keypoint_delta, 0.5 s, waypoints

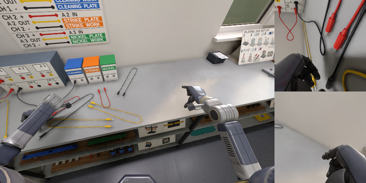R 276 475 422, -15 87 47, 0 -48 88, 72, tips 15 -12 123, 16 105 124, 6 44 74, -10 40 66, -21 39 60. L -562 562 272, -38 71 -59, 84 0 -55, 10, tips 18 -29 106, 18 -65 108, 7 -43 74, -10 -40 66, -21 -39 60. Base. Head 0 46. Camera 583, 0 72 70, 100 0 0

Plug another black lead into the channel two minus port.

R500499500502498503501503496t500500500i500500500m500500501r500500501l500500500 L506528507488484492496484488t500500500i500500500m500500500r500500499l500500500 B500500500 E500500
